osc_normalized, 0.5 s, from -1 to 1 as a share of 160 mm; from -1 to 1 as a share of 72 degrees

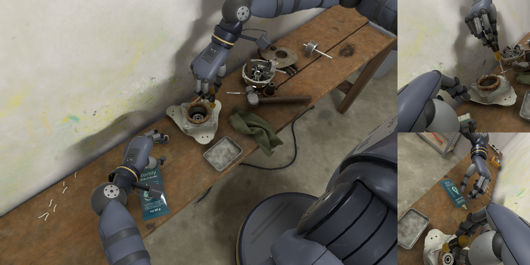R 499 64 198, -4 -1 -100, -2 100 -1, 16, tips 15 31 125, 24 61 125, 7 62 126, -10 42 59, -22 41 54. L 483 264 126, 8 -56 -82, -66 58 -47, 31, tips 15 -23 124, 24 -70 125, 7 -70 126, -10 -41 66, -22 -39 59. Base. Camera 137 405 783, 41 -33 -85, -66 -75 -3

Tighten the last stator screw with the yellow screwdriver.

[0.002, 0.001, -0.012, 0.000, 0.000, 0.000, 0.99, 0.000, 0.000, 0.000, 0.000, 0.000, 0.000, 0.000, 0.000, 0.000, 0.000, 0.000, 0.000, 0.000, 0.000, 0.000, 0.000, 0.000, 0.000, 0.000, 0.000, 0.000, 0.35, 0.000, 0.000, 0.000, 0.000, 0.000, 0.000, 0.000, 0.000, 0.000, 0.000, 0.000, 0.000, 0.000, 0.000, 0.000, 0.000, 0.000, 0.000]
